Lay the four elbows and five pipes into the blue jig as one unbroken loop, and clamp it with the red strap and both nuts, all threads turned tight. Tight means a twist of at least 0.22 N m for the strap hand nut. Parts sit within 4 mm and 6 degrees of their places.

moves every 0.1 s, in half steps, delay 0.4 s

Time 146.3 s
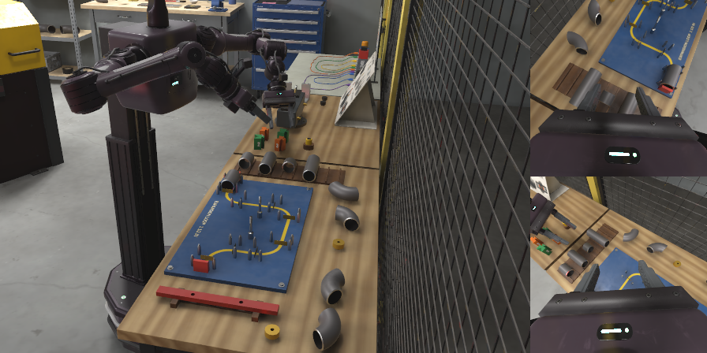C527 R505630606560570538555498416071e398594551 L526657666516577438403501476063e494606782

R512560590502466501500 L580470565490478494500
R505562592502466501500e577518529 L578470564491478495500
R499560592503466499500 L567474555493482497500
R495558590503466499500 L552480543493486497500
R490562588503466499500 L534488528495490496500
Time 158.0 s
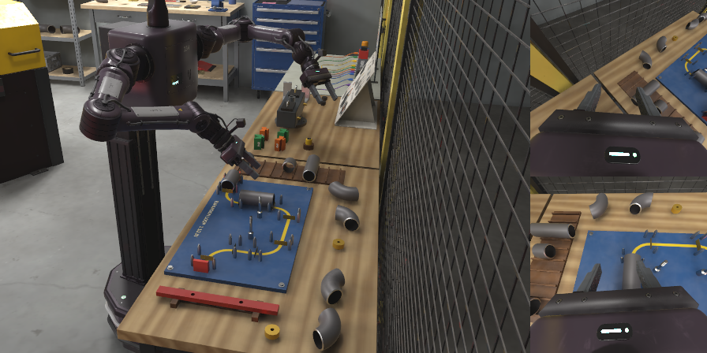C527 R501674608573569498498500400071e398612552 L565643696543565437417500444063e481598792

R489500567500462500500
R488500564499462502500
R488500564499462502500
R488500564499462502500
R488500564499462502500
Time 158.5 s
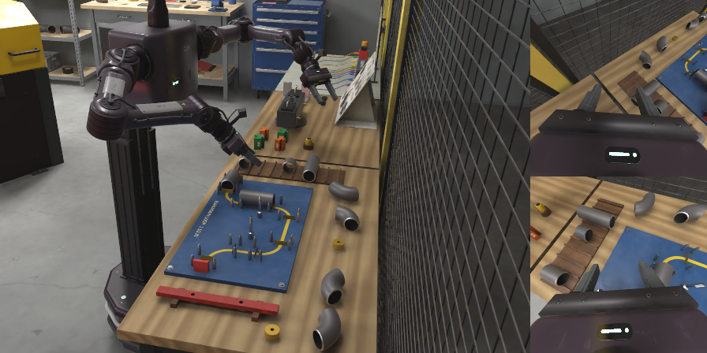C527 R499672627567570524533500406071e402612552 L565643696543565437417500444063e481598792

R486498563500462500500
R487500561500462500500e546496513
R487500561499462502500
R487500561499462502500
R485500561499462502500
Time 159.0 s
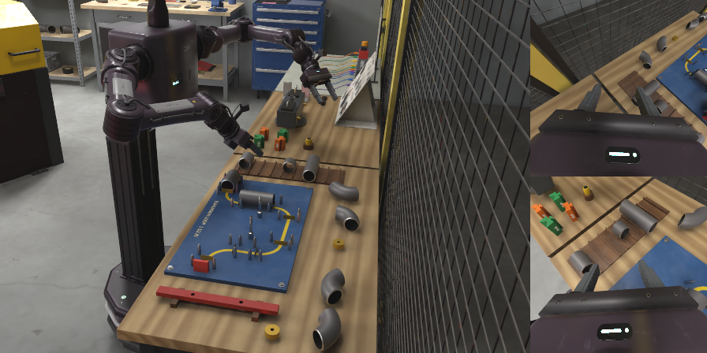C527 R497673645553571545565500424071e412613554 L565644696543565437417500444063e481598792

R485502561499462502500
R485508561500462500500
R484516558500464500500
R487534544498472499500
R491546529498482499500
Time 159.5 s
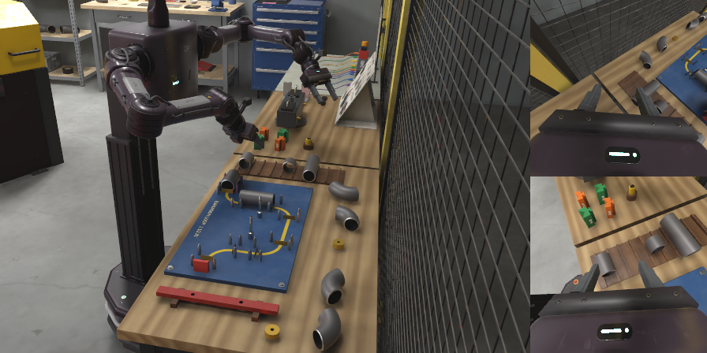C527 R494673662533573561588501452071e426613559 L565644696543565437417500444063e481598792

R493540512500490500500
R495526502
R497512497
hold
R498500499
